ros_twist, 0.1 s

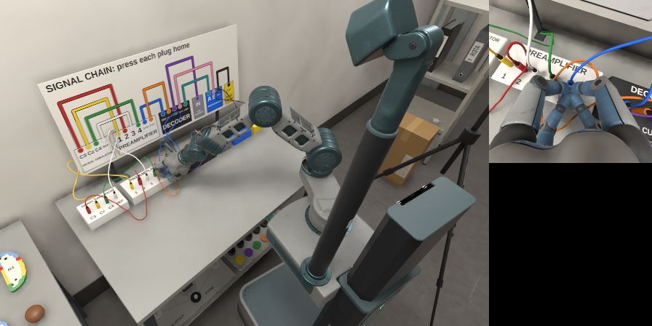R 599 371 64, 56 34 -76, -5 -90 -43, 5, tips 0 -16 155, 15 0 155, 0 9 152, -8 0 152. Base. Camera -282 600 965, 59 -41 -70, -53 -85 6

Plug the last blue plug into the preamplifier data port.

twist: {linear: {x: 0.000, y: -0.001, z: 0.030}, angular: {x: 0.00, y: 0.00, z: 0.00}}
gripper: {position: 0.000}
thumb: {thumb_x: 0.000, thumb_y: -0.140, thumb_z: 0.080}
index: {index_x: 0.200, index_y: 0.000, index_z: 0.140}
middle: {middle_x: 0.000, middle_y: 0.190, middle_z: 0.130}
ring: {ring_x: -0.190, ring_y: 0.000, ring_z: 0.120}
cmd_vel: {linear: {x: 0.000, y: 0.000}, angular: {z: 0.00}}
